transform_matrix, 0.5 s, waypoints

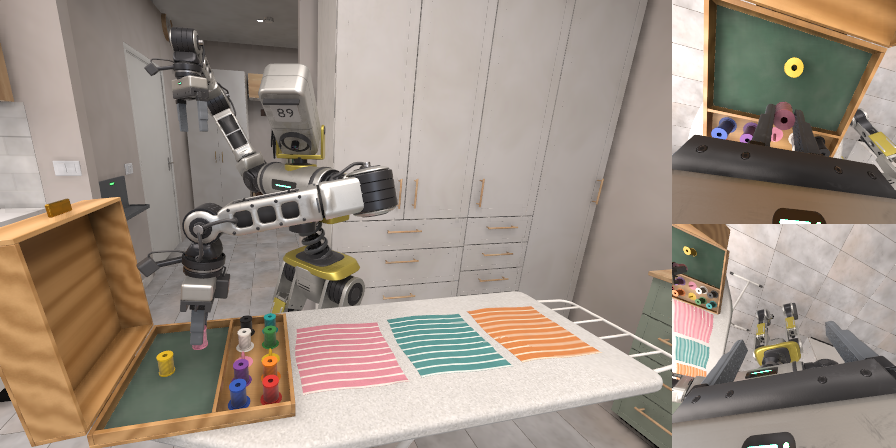R 316 -129 1338, 0 0 -100, 0 -100 0, 110. L 504 238 965, 12 -8 -99, -57 -82 0, 25. Base. Camera 708 748 1310, -72 -64 -26, -67 74 2
right matrix: 1.000 0.000 0.000 0.316 0.000 -1.000 0.001 -0.129 0.000 -0.001 -1.000 1.338; gripper: 0.110
left matrix: 0.813 -0.570 0.118 0.504 -0.564 -0.821 -0.084 0.238 0.145 0.002 -0.989 0.965; gripper: 0.025
base: 0.000 0.000 0.000

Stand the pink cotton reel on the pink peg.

left matrix: 0.819 -0.563 0.115 0.449 -0.558 -0.827 -0.076 0.277 0.138 -0.002 -0.990 0.966; gripper: 0.020
